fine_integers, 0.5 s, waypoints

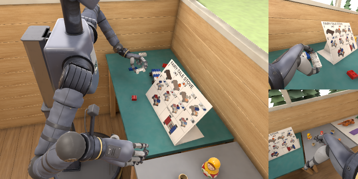R 259 -441 1142, 30 64 -71, 90 -43 0, 96, tips 15 -12 123, 21 106 124, 4 106 125, -13 107 122, -28 104 102. L 396 313 888, 28 -67 -69, -93 -1 -37, 57, tips 15 -12 125, 23 -85 125, 6 -85 125, -10 -43 56, -22 -42 51. Base. Camera 213 -822 1723, 10 74 -67, 99 -9 5
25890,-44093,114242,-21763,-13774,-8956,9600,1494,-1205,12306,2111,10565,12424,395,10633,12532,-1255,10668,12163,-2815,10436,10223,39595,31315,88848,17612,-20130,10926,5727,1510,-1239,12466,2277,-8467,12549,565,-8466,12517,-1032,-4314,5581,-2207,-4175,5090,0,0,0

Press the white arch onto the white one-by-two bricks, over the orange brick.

25868,-44071,114258,-21760,-13776,-8957,9600,1492,-1200,12307,2112,10562,12425,393,10631,12533,-1256,10666,12164,-2815,10434,10224,47407,30448,89693,19309,-19117,7034,4232,1818,-5057,11456,2257,-6500,12330,560,-6375,12058,-1068,-4264,5551,-2134,-4092,5171,23,0,-1
